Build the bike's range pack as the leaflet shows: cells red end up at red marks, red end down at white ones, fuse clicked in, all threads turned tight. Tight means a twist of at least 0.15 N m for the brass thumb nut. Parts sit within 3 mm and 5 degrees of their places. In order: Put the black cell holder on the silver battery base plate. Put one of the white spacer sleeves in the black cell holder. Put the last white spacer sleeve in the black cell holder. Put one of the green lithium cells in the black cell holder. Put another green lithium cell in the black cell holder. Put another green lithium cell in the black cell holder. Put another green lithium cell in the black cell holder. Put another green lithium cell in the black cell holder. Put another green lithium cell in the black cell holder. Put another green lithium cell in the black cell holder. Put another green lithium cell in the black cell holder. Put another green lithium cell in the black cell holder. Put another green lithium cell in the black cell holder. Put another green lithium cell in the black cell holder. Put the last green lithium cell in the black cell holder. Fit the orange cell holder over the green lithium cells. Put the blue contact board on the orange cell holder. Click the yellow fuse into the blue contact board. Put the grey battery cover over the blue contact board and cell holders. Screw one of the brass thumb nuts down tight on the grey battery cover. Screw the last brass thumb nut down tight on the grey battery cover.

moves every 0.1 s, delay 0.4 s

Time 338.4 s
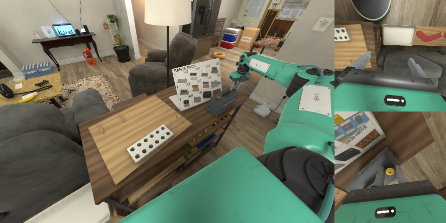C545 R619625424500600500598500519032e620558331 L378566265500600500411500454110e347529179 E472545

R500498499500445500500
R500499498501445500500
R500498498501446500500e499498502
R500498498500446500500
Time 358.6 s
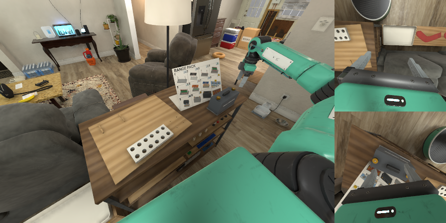C545 R613601407500600501471501404080e632558317 L378565265500600500411500454110e347529180 E472545

hold
hold
hold
hold
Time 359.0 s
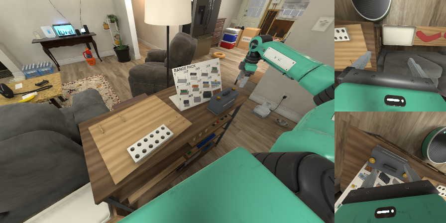C545 R612600405500600500471500404080e633559315 L378565265500600500411500454110e347529180 E472545

hold
hold
hold
hold
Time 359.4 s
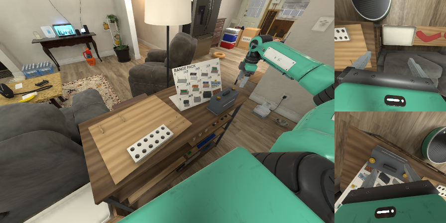C545 R612600405500600500471500404080e633559315 L378565265500600500411500454110e347529180 E472545

hold
hold
hold
hold
